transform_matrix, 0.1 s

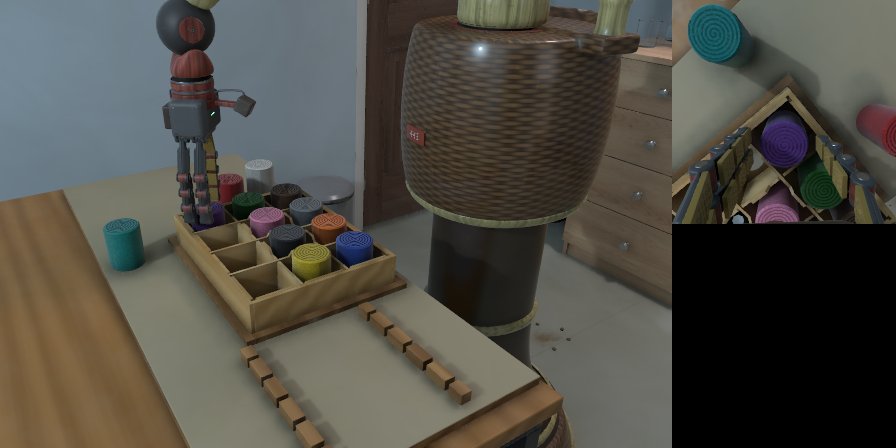R 603 2 861, 0 -1 -100, -50 -87 0, 74. Base. Camera 757 877 1257, -36 -81 -45, -91 41 0
matrix: 0.867 -0.499 0.002 0.603 -0.499 -0.867 -0.006 0.002 0.004 0.004 -1.000 0.861; gripper: 0.074
base: 0.000 0.000 0.000

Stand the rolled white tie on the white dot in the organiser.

matrix: 0.867 -0.499 0.002 0.603 -0.499 -0.867 -0.006 0.002 0.004 0.004 -1.000 0.864
